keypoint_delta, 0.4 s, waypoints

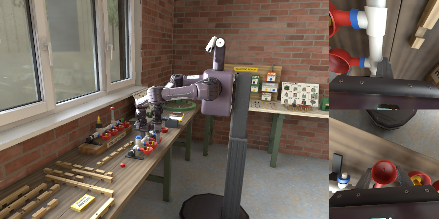R -38 641 1518, 2 100 0, 12 0 -99, 60. L -141 646 1549, 5 97 25, -95 -3 31, 0. Base. Camera 692, 1 27 96, 100 -2 0

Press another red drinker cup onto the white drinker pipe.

R487500507498499490494500509 L513501500508500497508499497 B500500500
